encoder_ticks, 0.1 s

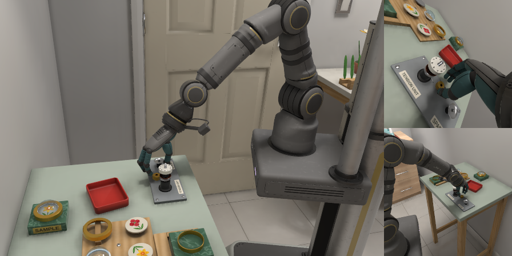R joints -36 15 -7 117 23 12 -25, 448 245 860, 0 0 -100, 83 56 0, 27, tips 13 19 104, 17 60 105, 3 59 104. Torso joints 468. Base. Camera 314 1001 1368, 6 -89 -45, -100 -8 4
1639,2222,1970,3381,2306,2180,1763,27,13,19,104,17,60,105,3,59,104,468,0,0,2048

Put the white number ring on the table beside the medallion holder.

1574,2165,1901,3351,2224,2266,1850,29,13,19,104,17,60,105,3,60,105,468,0,0,2048
